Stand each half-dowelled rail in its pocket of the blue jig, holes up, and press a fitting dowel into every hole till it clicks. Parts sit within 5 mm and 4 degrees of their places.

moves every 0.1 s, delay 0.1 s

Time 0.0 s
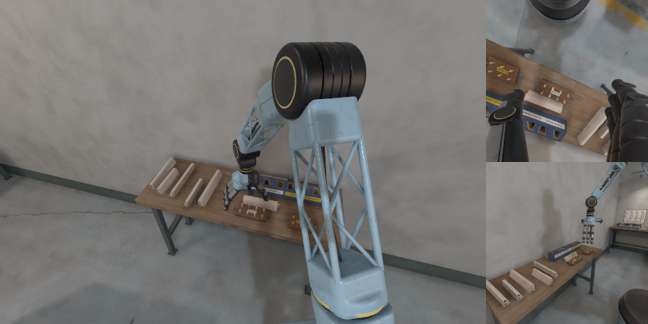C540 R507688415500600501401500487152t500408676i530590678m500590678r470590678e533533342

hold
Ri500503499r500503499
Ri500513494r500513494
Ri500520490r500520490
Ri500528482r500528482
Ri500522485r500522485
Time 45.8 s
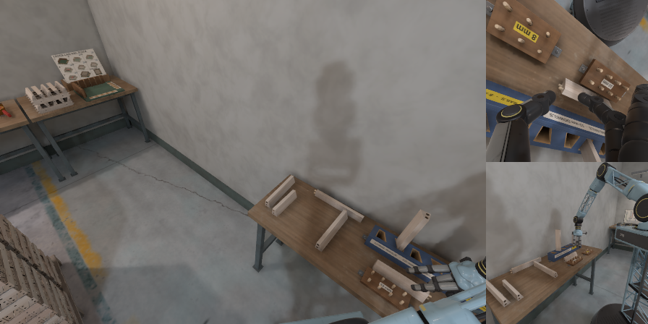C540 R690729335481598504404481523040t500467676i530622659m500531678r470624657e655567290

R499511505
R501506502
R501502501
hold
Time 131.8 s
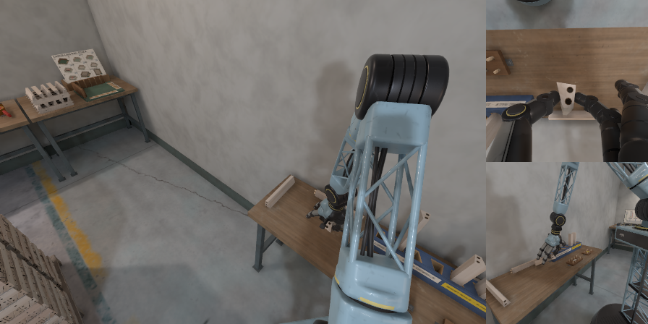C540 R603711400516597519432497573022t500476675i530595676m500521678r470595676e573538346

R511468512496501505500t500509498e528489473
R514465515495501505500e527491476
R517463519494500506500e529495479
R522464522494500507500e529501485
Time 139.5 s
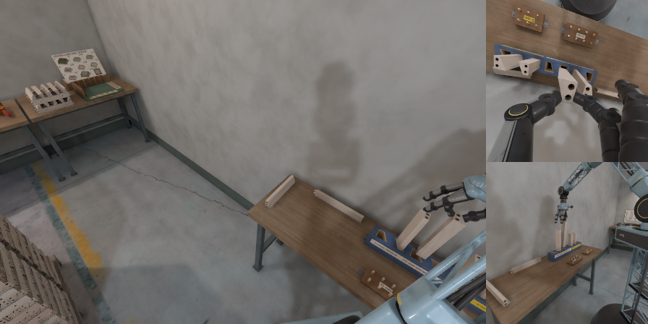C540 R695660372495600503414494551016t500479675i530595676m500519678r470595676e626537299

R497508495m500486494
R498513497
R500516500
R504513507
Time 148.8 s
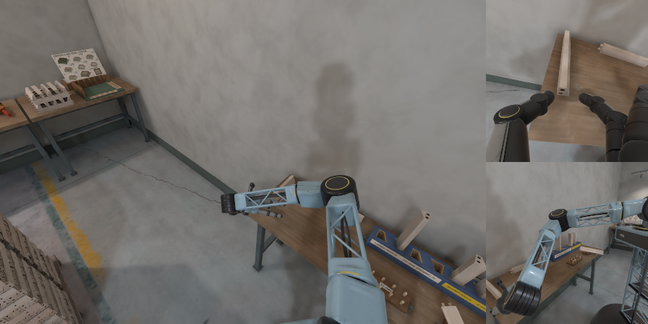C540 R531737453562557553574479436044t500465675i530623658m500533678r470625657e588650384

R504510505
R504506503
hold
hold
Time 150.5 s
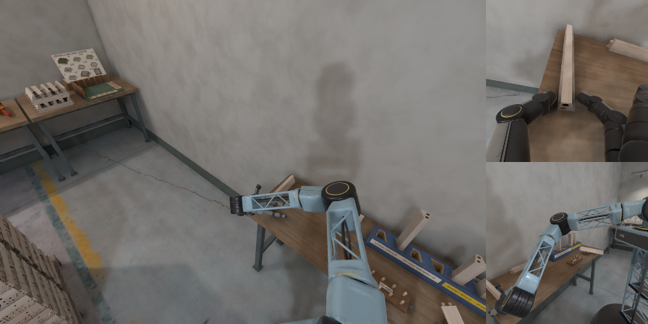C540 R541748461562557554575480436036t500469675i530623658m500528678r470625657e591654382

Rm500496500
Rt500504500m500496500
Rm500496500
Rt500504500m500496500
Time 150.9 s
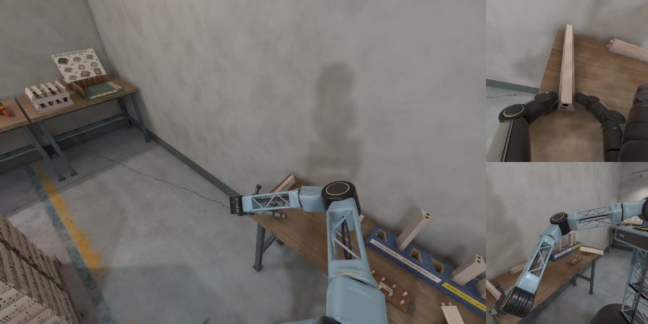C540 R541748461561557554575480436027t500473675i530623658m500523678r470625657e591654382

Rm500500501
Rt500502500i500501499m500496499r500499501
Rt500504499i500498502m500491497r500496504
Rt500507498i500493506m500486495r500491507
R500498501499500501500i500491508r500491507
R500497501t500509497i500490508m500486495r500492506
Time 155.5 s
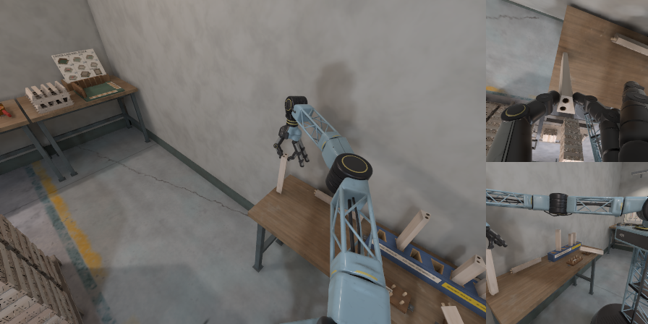C540 R562682485492598483587498451021t500475675i530608670m500519678r470598675e590626384

R500492500
hold
hold
hold
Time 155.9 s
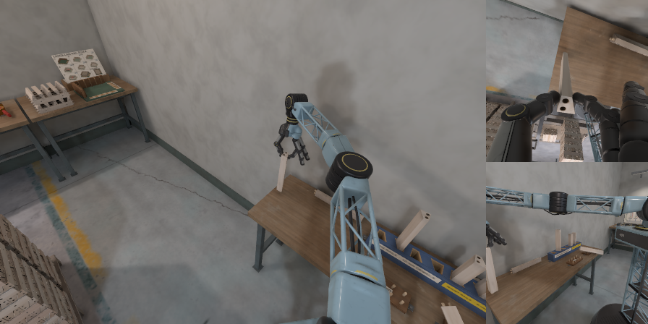C540 R562680485493598483587498451021t500475675i530608670m500519678r470598675e589624384

Rt500511496m500485494
Rt500514495m500481492
Rm500480492e501492498
Re501487498
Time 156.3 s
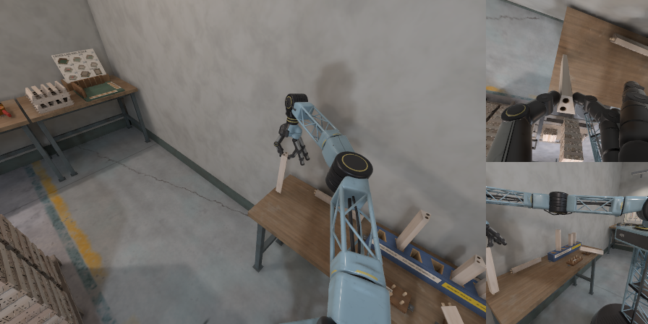C540 R561680485493598483587498451020t500476675i530608670m500519677r470598675e589623384

Re500485498
Re499485498
Re498484498
Re498485498
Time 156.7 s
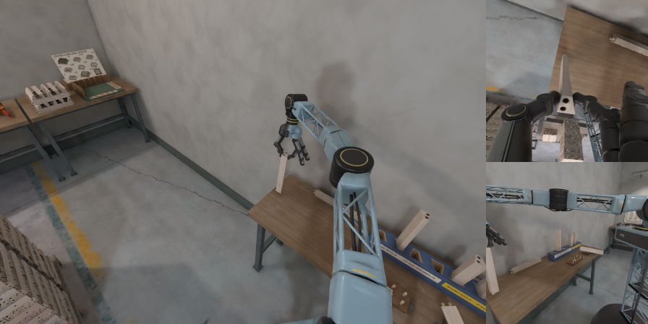C540 R562680485493598483587498451020t500476675i530608670m500519677r470598675e589617384

Re498486498
Re497486498
Re496486498
Re495487499
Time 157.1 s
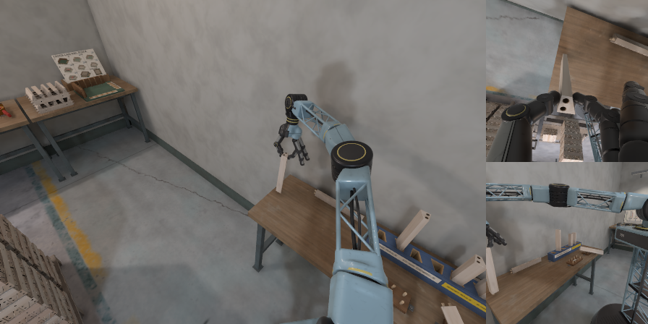C540 R561680485493598483587498451020t500476675i530608670m500519677r470598675e588613384

Re495486498
Re494487499
Re494489499
R500496500
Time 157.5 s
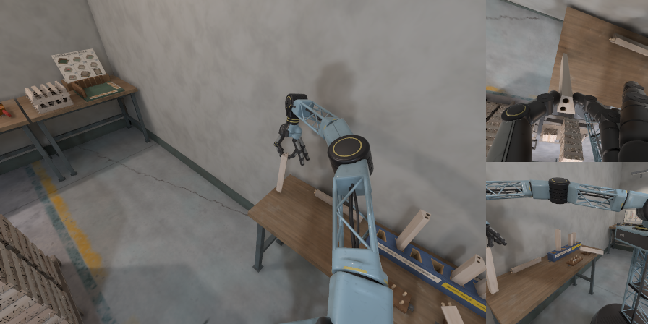C540 R562680485493598483587498451020t500476675i530608670m500519677r470598675e585606383

R500494499
R501490499
R501488498
R503486496
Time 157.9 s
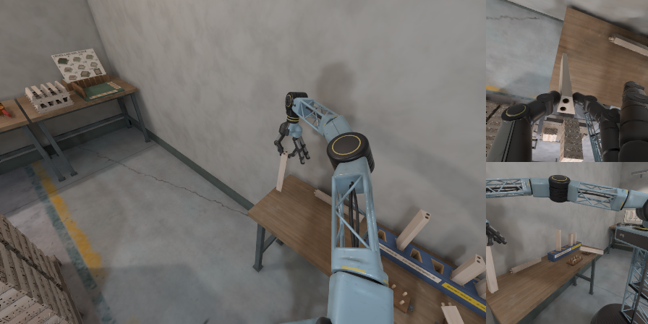C540 R562677485493598483587498451020t500476675i530608670m500519677r470598675e585604383

R505488493
R509490489
R512492484
R518493478
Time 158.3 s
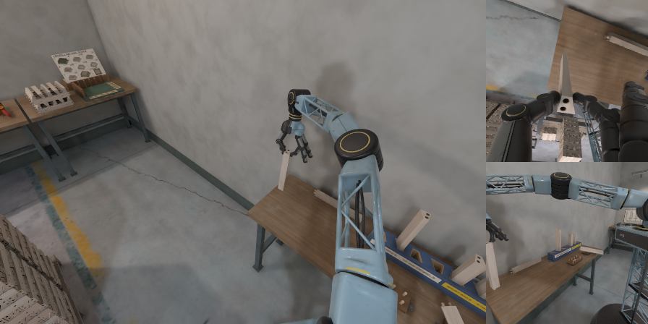C540 R564673482493598483587498451020t500476675i530608670m500519677r470598675e589601381

R522493471500501501500
R527493466
R530492462500502500500
R531492460
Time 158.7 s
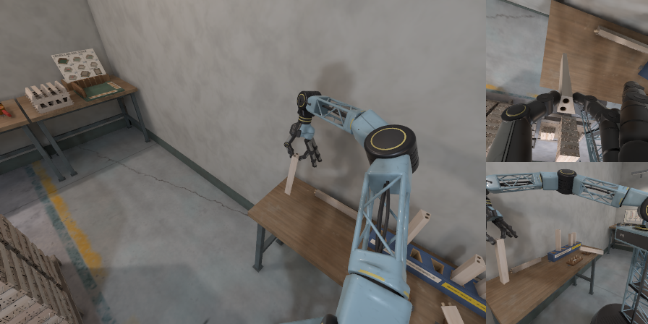C540 R574671470493598483587498450020t500476675i530608670m500519677r470598675e604592372

R532493459499501500500
R533493458499501501500
R533493458499502501500
R533492458
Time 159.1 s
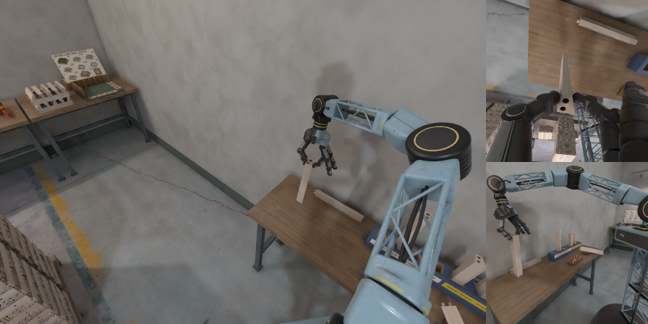C540 R587669453493598484585498448020t500476675i530608670m500519677r470598675e620582357

R533493458499501500500
R533493459499501500500
R533493459499502500500
R533492459
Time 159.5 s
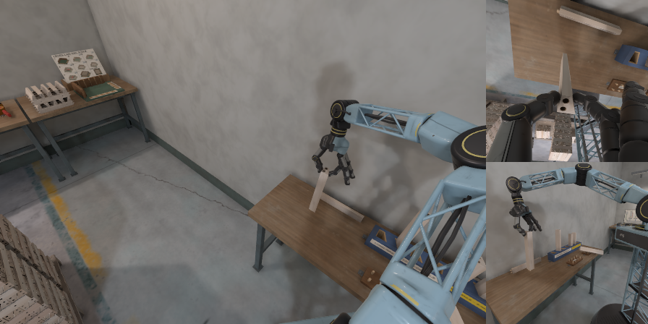C540 R602666434493598484584497446020t500476675i530608670m500519677r470598675e635572336

R533493459499501500500
R533493459499501500500
R533494459499502500500
R534493459
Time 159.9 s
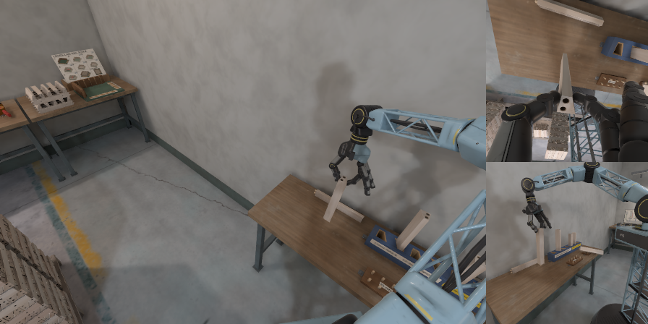C540 R615664417493598484583497444020t500476675i530608670m500519677r470598675e642565319

R534493459499502500500
R534493459
R533494460499501500500
R534495460499501500500
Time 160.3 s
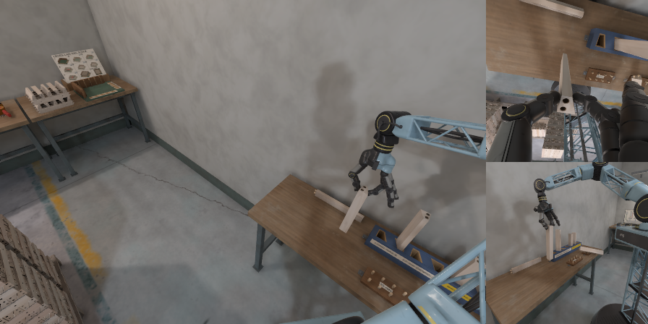C540 R629662400492598483582497443020t500476675i530608670m500519677r470598675e647560302

R535495460499502500500
R535494459
R534494460499502500500
R535495461
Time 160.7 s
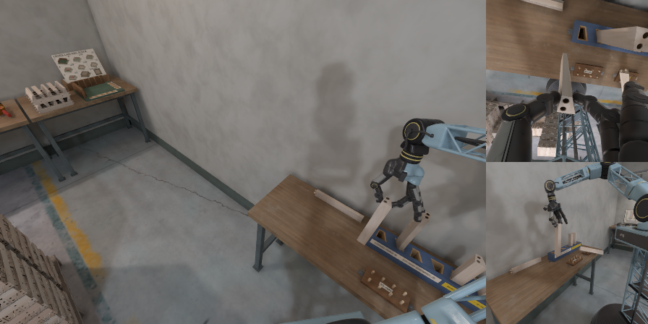C540 R643660384492598483581497441020t500476675i530608670m500519677r470598675e649557285

R536496462500501499500
R537496463500501499500e496489469
R536495465e493488474
R536496470499501500500
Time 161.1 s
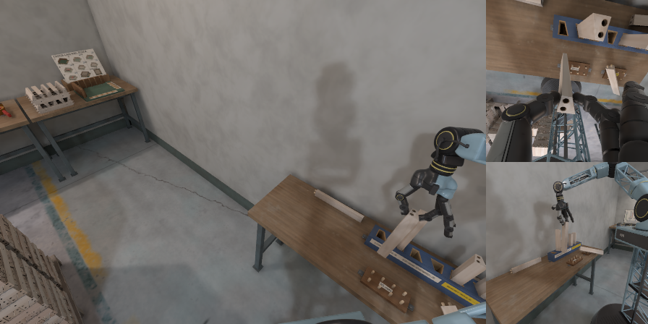C540 R658658369492598484580496440020t500476675i530608670m500519677r470598675e648554272

R537497475
R536497481
R534497488
R532497495500499500500
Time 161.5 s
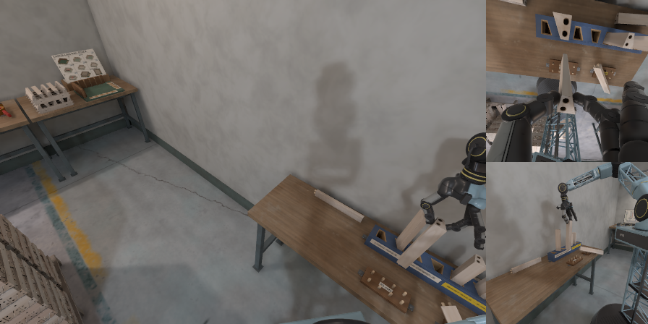C540 R672657360492598483579496439020t500476675i530608670m500519677r470598675e650555266

R532499502500498500500
R532500509500497500500
R532500516500496500500
R531501522500496500500
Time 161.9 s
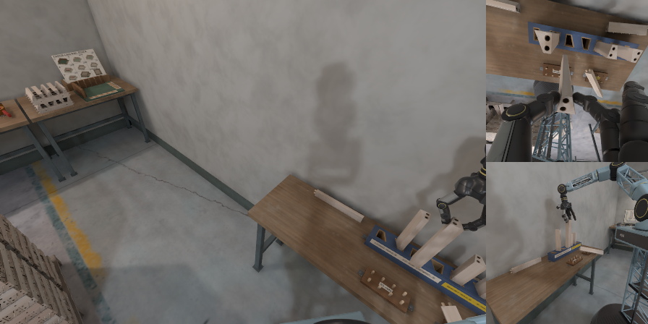C540 R684657362492598483581497442020t500476675i530608670m500519677r470598675e653559267

R529503524500496500500
R525504525500495500500
R520503523501496500500
R515502519501497499500
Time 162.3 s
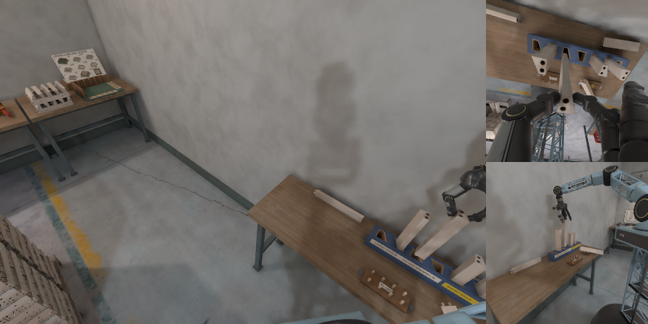C540 R696658373491598483585498447020t500476675i530608670m500519677r470598675e658570280

R510501513500498499500
R506500508
R503500504
hold
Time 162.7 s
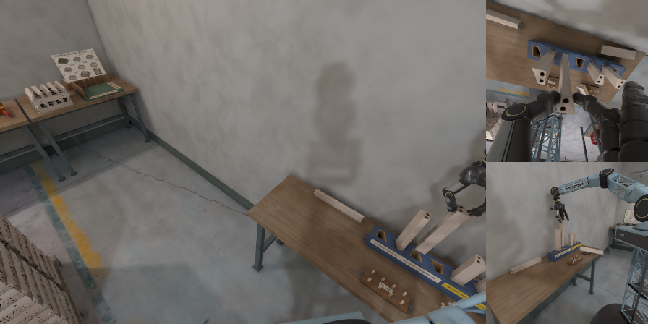C540 R699659377492598483586498449020t500476675i530608670m500519677r470598675e659572284

hold
hold
R499499500
R498499499
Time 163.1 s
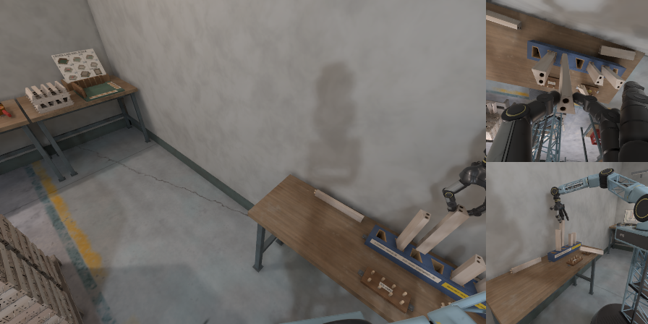C540 R699659377492598483586498449020t500476675i530608670m500519677r470598675e659572285

R495500498499500499500
R493502498499500498500
R492504498498500498500
R493506497
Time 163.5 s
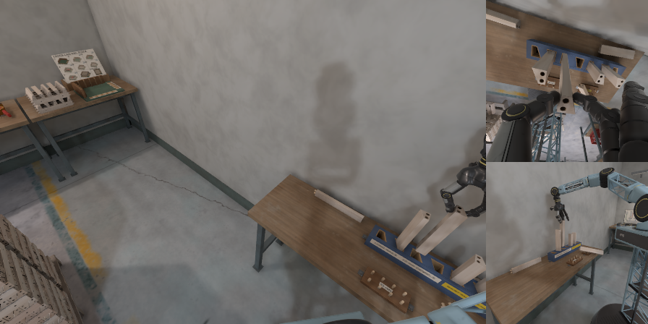C540 R697660376494598481586495449020t500476675i530608670m500519677r470598675e658571284

R494507498499501499500
R496508499
R498507500
R499507500
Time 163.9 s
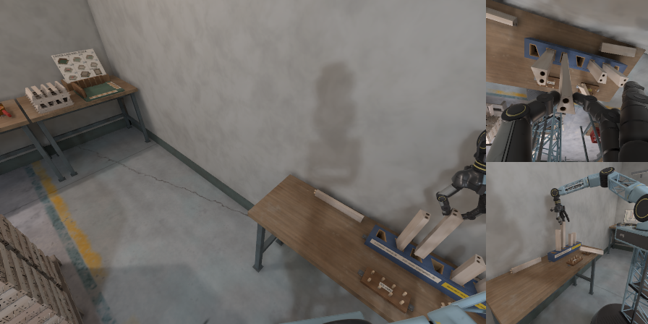C540 R696664375495598480585494448020t500476675i530608670m500519677r470598675e659571284

R500504500
R500501500
hold
hold
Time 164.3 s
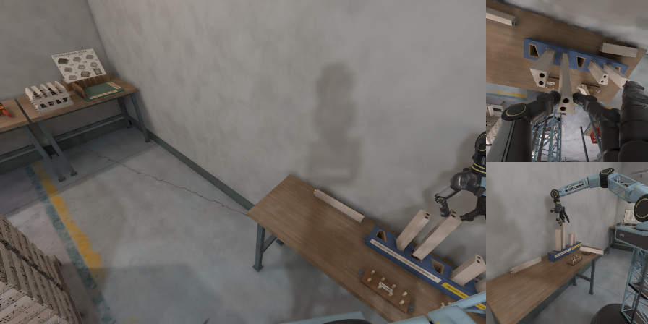C540 R696665375495598480585494448020t500476675i530608670m500519677r470598675e659572284

R498500499
R496501498500499500500
R496501498
R497501498
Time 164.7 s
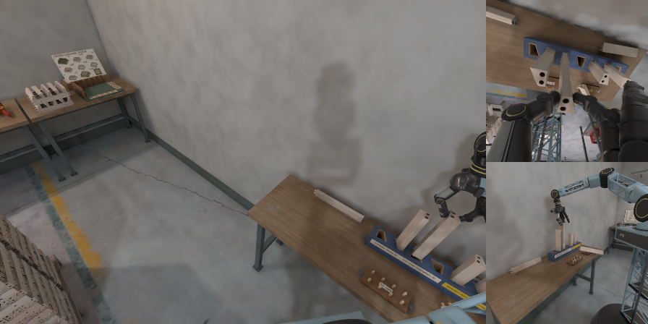C540 R695665375495598480586494449020t500476675i530608670m500519677r470598675e659572284

R498503499
R498505499
R499505500
R500505500
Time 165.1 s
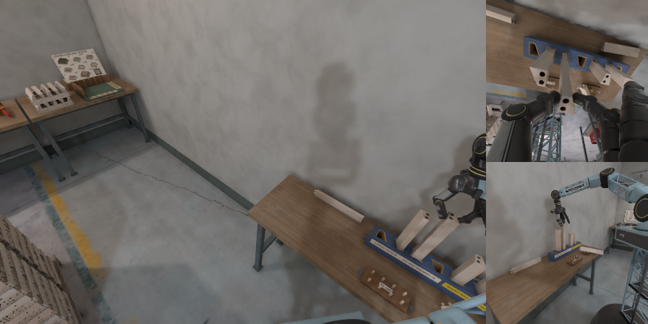C540 R694667374495598480586494449020t500476675i530608670m500519677r470598675e659572283

R502505502499500500500
R504506504498500501500
R505506505498500502500
R505506504499500502500
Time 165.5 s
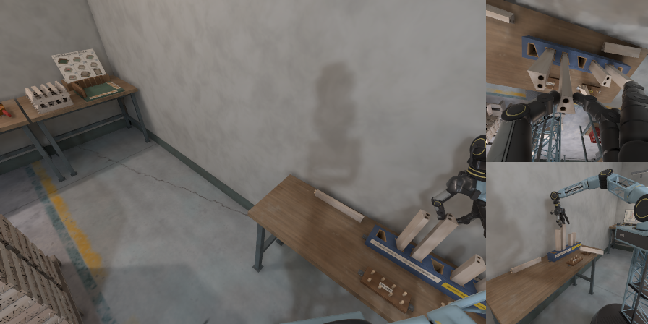C540 R696670376494597478586494449020t500476675i530608670m500519677r470598675e660575286

hold
hold
hold
hold
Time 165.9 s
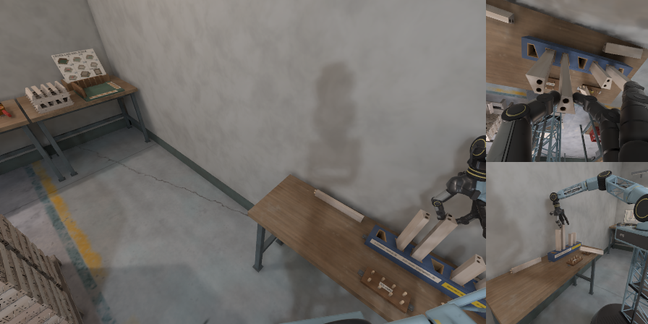C540 R696671376493597478586495449020t500476675i530608670m500519677r470598675e661576287

R500506500
R500514500
R500520500
R500520500
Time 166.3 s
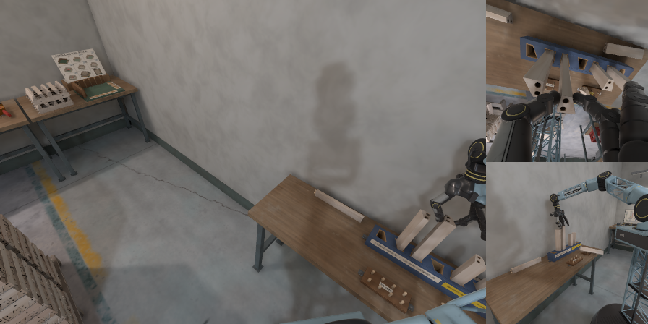C540 R696675376493597478586495449020t500476675i530608670m500519677r470598675e661577287

R499515500
R499511500t500511497m500485495
R500506500t500504499m500495499
Rt500499500m500501500
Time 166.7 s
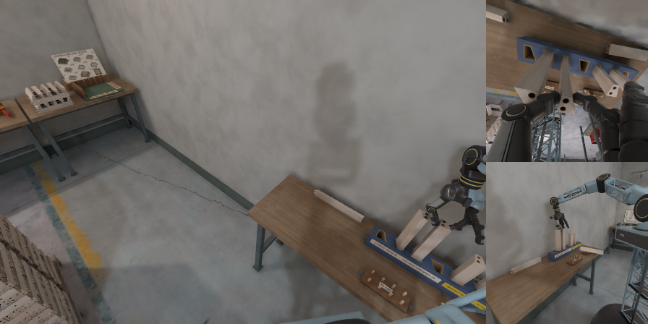C540 R696681376493597478586495449020t500476675i530608670m500519678r470598675e663581288

hold
Rt500498500
Rm500500499
Rt500497500m500502500
Rt500497500m500502500
Rt500497500
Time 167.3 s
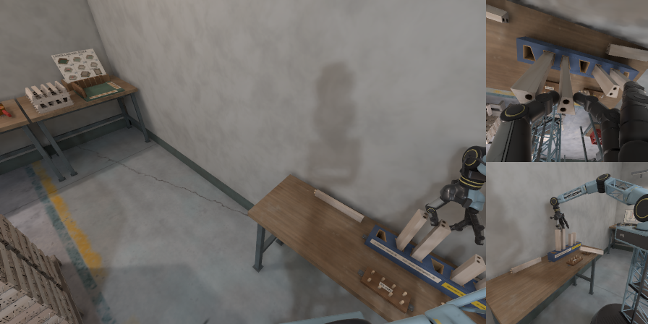C540 R696681376493597478586495449026t500473675i530608670m500523678r470598675e663581288

hold
Rt500498500
R499499500t500498500
hold
R500498500
R500496500
R500487500
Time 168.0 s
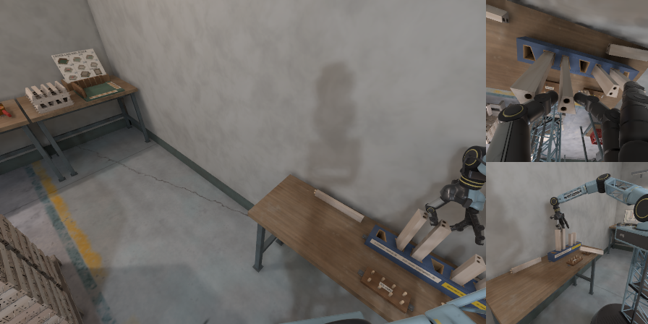C540 R696681376493597478586495449028t500472675i530608670m500523678r470598675e663581288

R499478500t500501500i500501499r500502499
R498473500500501500500i500505496m500502500r500509495
R496474503501504499500i500507495r500515491
R489478509503512498500t500501501i500515489m500502500r500515491
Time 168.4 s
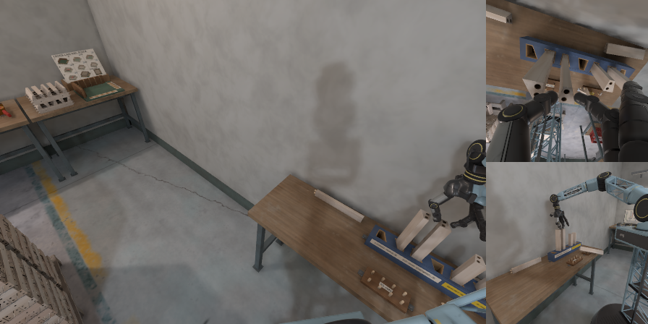C540 R696673376493597478586495449029t500471675i530607671m500523678r470601674e661577287

R480483515505520496500t500500501m500502500r500512491
R471489523507529496500i500507494r500509493
R466494530509535496500t500498500i500505496m500502500
R464502535509538497500t500495500i500505496m500505500
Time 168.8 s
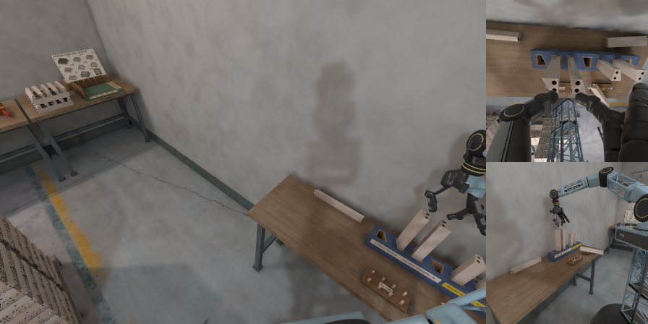C540 R687666384493599488564496424031t500472676i530618663m500526678r470615665e656568286

R465509536509538498500i500505496r500505496
R467521537509538500500i500505495r500505496
R470530538510538501500i500503497r500505496
R472541539510539503500r500504496e493499522
